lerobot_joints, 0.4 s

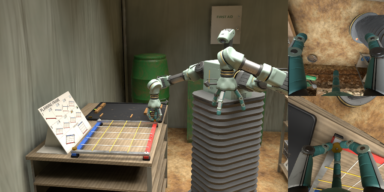R joints 50 57 -55 123 -152 125 142, 392 -291 56, 0 0 -100, 62 79 0, 20, tips 0 -17 145, 19 8 145, -11 11 144. L joints 119 72 -90 108 -132 148 -111, 383 416 328, 0 0 -100, 0 -100 0, 142, tips 0 82 147, 71 -41 147, -71 -41 147. Torso joints 357. Base. Camera 1287 1457 743, -41 -88 -26, -90 43 -2
{"right_j1.pos": 49.5, "right_j2.pos": 57.0, "right_j3.pos": -55.1, "right_j4.pos": 123.3, "right_j5.pos": -151.8, "right_j6.pos": 125.1, "right_j7.pos": 142.2, "right_grip.pos": 14, "right_thumb_x.pos": 0.0, "right_thumb_y.pos": -17.3, "right_thumb_z.pos": 144.9, "right_index_x.pos": 19.1, "right_index_y.pos": 8.3, "right_index_z.pos": 145.3, "right_middle_x.pos": -11.5, "right_middle_y.pos": 11.2, "right_middle_z.pos": 144.4, "left_j1.pos": 118.9, "left_j2.pos": 71.9, "left_j3.pos": -90.3, "left_j4.pos": 107.7, "left_j5.pos": -132.4, "left_j6.pos": 147.9, "left_j7.pos": -110.7, "left_grip.pos": 100, "left_thumb_x.pos": 0.0, "left_thumb_y.pos": 82.0, "left_thumb_z.pos": 146.6, "left_index_x.pos": 71.1, "left_index_y.pos": -41.1, "left_index_z.pos": 146.5, "left_middle_x.pos": -71.1, "left_middle_y.pos": -41.0, "left_middle_z.pos": 146.5, "t1.pos": 357.1, "forward.pos": 0.0, "left.pos": 0.0, "turn_left.pos": 0.0}

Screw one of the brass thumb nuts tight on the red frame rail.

{"right_j1.pos": 47.4, "right_j2.pos": 56.2, "right_j3.pos": -52.0, "right_j4.pos": 123.5, "right_j5.pos": -154.2, "right_j6.pos": 128.1, "right_j7.pos": 154.3, "right_grip.pos": 3, "right_thumb_x.pos": 2.0, "right_thumb_y.pos": 4.7, "right_thumb_z.pos": 132.9, "right_index_x.pos": -19.1, "right_index_y.pos": -1.6, "right_index_z.pos": 119.3, "right_middle_x.pos": 12.5, "right_middle_y.pos": -9.8, "right_middle_z.pos": 123.5, "left_j1.pos": 118.9, "left_j2.pos": 71.9, "left_j3.pos": -90.3, "left_j4.pos": 107.7, "left_j5.pos": -132.4, "left_j6.pos": 147.9, "left_j7.pos": -110.7, "left_grip.pos": 100, "left_thumb_x.pos": 0.0, "left_thumb_y.pos": 82.0, "left_thumb_z.pos": 146.6, "left_index_x.pos": 71.1, "left_index_y.pos": -41.1, "left_index_z.pos": 146.5, "left_middle_x.pos": -71.1, "left_middle_y.pos": -41.0, "left_middle_z.pos": 146.5, "t1.pos": 357.1, "forward.pos": -0.1, "left.pos": 0.1, "turn_left.pos": 0.0}
